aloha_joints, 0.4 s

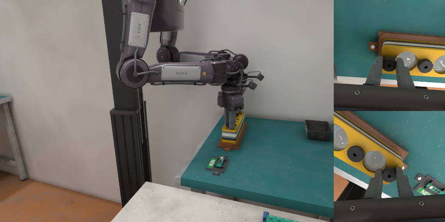R joints -15 9 -27 105 -18 -88 19, 317 -72 90, 0 0 -100, 46 -89 0, 22. L joints -13 5 -22 103 18 -89 -8, 363 129 92, 1 0 -100, -22 -98 0, 22. Torso joints 902. Base. Camera 278 -992 446, -21 93 -31, 98 20 -5
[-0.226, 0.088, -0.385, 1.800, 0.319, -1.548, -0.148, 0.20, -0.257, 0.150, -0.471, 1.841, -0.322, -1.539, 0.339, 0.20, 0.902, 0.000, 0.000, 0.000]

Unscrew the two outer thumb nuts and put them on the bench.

[-0.175, 0.085, -0.483, 1.758, 0.764, -1.559, 0.407, 0.12, -0.213, 0.105, -0.373, 1.795, -0.845, -1.548, -0.144, 0.13, 0.901, 0.000, 0.000, 0.000]
